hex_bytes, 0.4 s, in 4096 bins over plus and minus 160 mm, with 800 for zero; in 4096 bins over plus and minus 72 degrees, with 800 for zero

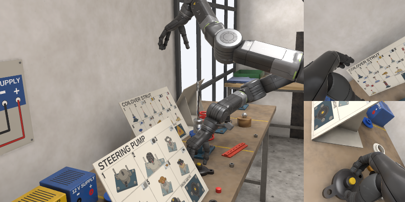R 166 528 1085, 1 100 0, -91 1 -41, 42, tips 15 18 124, 24 75 125, 6 76 125, -10 40 66, -21 39 60. L 102 65 1315, 0 100 0, 88 0 -47, 96, tips 15 12 123, 21 -106 124, 4 -106 125, -13 -107 122, -28 -104 102. Base. Camera 567, -1 23 97, 100 5 0

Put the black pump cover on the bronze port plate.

7FE80280C800800800AEF7FF87A7FF800799800801799800800800800800800800800800800800800800000800800800800800800800800800800800800800800800800800800
